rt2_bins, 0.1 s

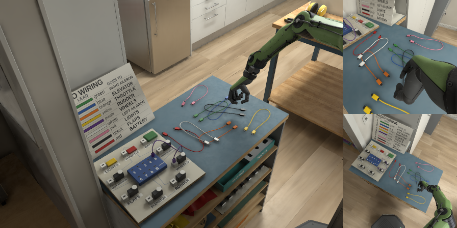R 200 -622 954, 17 57 -81, 56 -73 -39, 7, tips 18 31 107, 18 63 108, 6 44 74, -10 40 66. Base. Camera 975 317 1941, -30 -69 -66, -90 44 -4

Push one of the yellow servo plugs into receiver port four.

0 130 132 122 119 131 124 234 128 128 128 128 128 128 128 128 128 128 128 128 128 128 128
